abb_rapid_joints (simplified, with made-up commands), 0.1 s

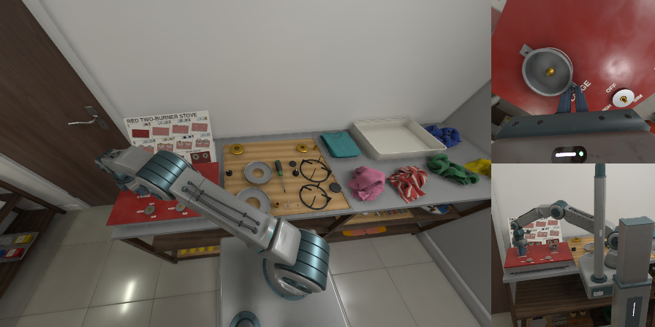R joints -61 63 -5 55 6 62 100, 411 586 91, -1 1 -100, -69 -73 0, 8. Torso joints 553. Base. Camera -1 144 759, 63 -6 -78, -9 -100 0
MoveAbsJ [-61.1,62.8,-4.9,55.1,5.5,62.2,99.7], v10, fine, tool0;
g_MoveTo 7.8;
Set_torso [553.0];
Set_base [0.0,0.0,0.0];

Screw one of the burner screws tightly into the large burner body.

MoveAbsJ [-60.0,62.5,-2.7,55.6,3.3,62.0,89.7], v100, fine, tool0;
g_MoveTo 17.8;
